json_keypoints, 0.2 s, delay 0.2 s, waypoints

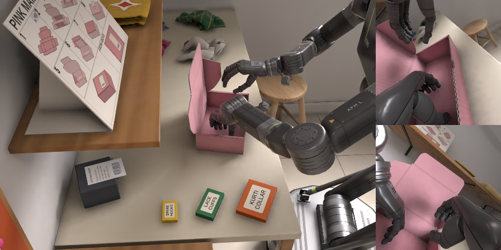R 474 -66 939, 60 9 -79, 80 2 61, 31, tips 15 24 124, 21 70 125, 4 69 125, -12 70 122, -27 72 109. L 475 53 826, 0 -1 -100, -37 93 -1, 61, tips 15 -9 125, 21 -84 126, 4 -85 125, -13 -85 122, -28 -88 109. Base. Camera 441 1062 1750, 13 -74 -66, -99 -15 -2
{"right": {"points": [401.3, -76.9, 1034.7, 453.5, -66.9, 924.2, 493.7, -66.0, 954.8], "thumb": [14.9, 23.9, 124.3], "index": [21.2, 69.6, 125.3], "middle": [3.9, 69.3, 125.3], "ring": [-12.3, 69.9, 121.6], "little": [-27.2, 72.0, 108.8]}, "left": {"points": [474.9, 53.9, 945.9, 459.9, 90.7, 825.7, 489.6, 15.7, 826.2], "thumb": [14.9, -8.9, 124.6], "index": [21.3, -84.4, 125.7], "middle": [4.0, -84.8, 125.3], "ring": [-12.7, -85.0, 121.8], "little": [-27.8, -87.8, 109.2]}, "base": [0.0, 0.0, 0.000]}

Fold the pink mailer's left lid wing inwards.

{"right": {"points": [408.9, -76.8, 1034.6, 435.2, -72.1, 911.1, 500.7, -51.8, 951.4], "thumb": [14.9, 9.6, 124.3], "index": [21.2, 84.0, 125.3], "middle": [3.8, 84.0, 125.3], "ring": [-12.3, 85.0, 121.6], "little": [-27.2, 84.4, 108.8]}, "left": {"points": [460.5, 59.3, 1020.3, 447.9, 88.7, 900.0, 472.2, 27.6, 900.5], "thumb": [14.9, -18.1, 124.3], "index": [21.3, -76.5, 125.4], "middle": [4.0, -75.2, 125.3], "ring": [-12.7, -76.1, 121.8], "little": [-27.4, -77.0, 109.2]}, "base": [0.1, 0.1, 0.000]}
